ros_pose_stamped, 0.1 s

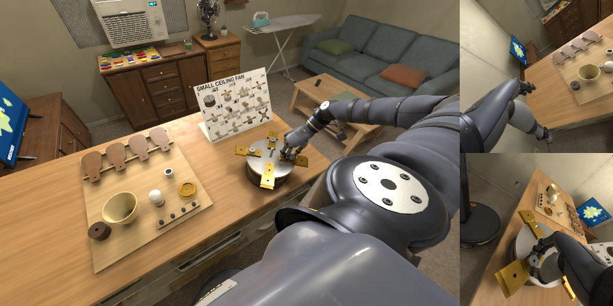R 299 -540 140, -1 -1 -100, 39 92 -1, 18, tips 13 28 124, 25 62 126, 6 61 125, -10 43 56, -22 42 50. L 381 331 432, 0 0 -100, -100 0 0, 96, tips 15 12 123, 21 -106 124, 4 -106 125, -13 -107 122, -28 -104 102. Base. Head -40 50. Camera 110 -49 714, 49 -41 -77, -64 -77 0
right_pose: {position: {x: 0.2991, y: -0.5402, z: 0.1400}, orientation: {x: -0.201, y: -0.980, z: 0.004, w: 0.003}}
right_gripper: {position: 0.0183}
right_thumb: {thumb_x: 0.0135, thumb_y: 0.0282, thumb_z: 0.1240}
right_index: {index_x: 0.0245, index_y: 0.0617, index_z: 0.1258}
right_middle: {middle_x: 0.0063, middle_y: 0.0613, middle_z: 0.1246}
right_ring: {ring_x: -0.0099, ring_y: 0.0429, ring_z: 0.0558}
right_little: {little_x: -0.0218, little_y: 0.0419, little_z: 0.0505}
left_pose: {position: {x: 0.3805, y: 0.3314, z: 0.4317}, orientation: {x: 0.707, y: -0.707, z: -0.001, w: 0.001}}
left_gripper: {position: 0.0960}
left_thumb: {thumb_x: 0.0150, thumb_y: 0.0120, thumb_z: 0.1231}
left_index: {index_x: 0.0211, index_y: -0.1057, index_z: 0.1242}
left_middle: {middle_x: 0.0040, middle_y: -0.1062, middle_z: 0.1253}
left_ring: {ring_x: -0.0125, ring_y: -0.1069, ring_z: 0.1215}
left_little: {little_x: -0.0281, little_y: -0.1044, little_z: 0.1022}
base: {forward: 0.0000, left: 0.0000, turn_left: 0.000}
head: {pan: -0.695, tilt: 0.880}

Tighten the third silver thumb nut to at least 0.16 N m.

right_pose: {position: {x: 0.2964, y: -0.5404, z: 0.1401}, orientation: {x: -0.294, y: -0.956, z: 0.000, w: 0.001}}
right_gripper: {position: 0.0050}
right_thumb: {thumb_x: 0.0139, thumb_y: 0.0302, thumb_z: 0.1235}
right_index: {index_x: 0.0240, index_y: 0.0607, index_z: 0.1253}
right_middle: {middle_x: 0.0063, middle_y: 0.0609, middle_z: 0.1241}
right_ring: {ring_x: -0.0102, ring_y: 0.0423, ring_z: 0.0561}
right_little: {little_x: -0.0213, little_y: 0.0415, little_z: 0.0508}
left_pose: {position: {x: 0.3799, y: 0.3315, z: 0.4319}, orientation: {x: 0.707, y: -0.707, z: 0.000, w: 0.000}}
base: {forward: -0.0001, left: 0.0000, turn_left: 0.000}
head: {pan: -0.694, tilt: 0.880}
